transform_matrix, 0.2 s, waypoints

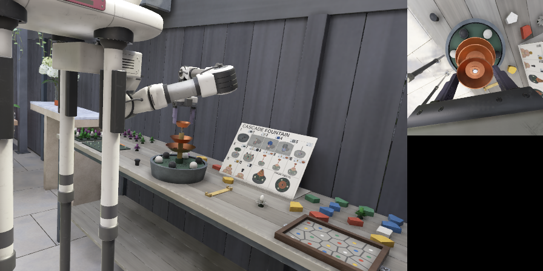R 623 95 266, 0 1 -100, 96 -27 -1, 77. Base. Camera -301 -890 446, 73 66 -17, 68 -72 11
matrix: 0.271 0.963 -0.004 0.623 0.963 -0.271 0.006 0.095 0.005 -0.005 -1.000 0.266; gripper: 0.077
base: 0.000 0.000 0.000

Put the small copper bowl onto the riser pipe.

matrix: 0.268 0.963 -0.001 0.623 0.963 -0.268 0.003 0.095 0.003 -0.002 -1.000 0.255; gripper: 0.072
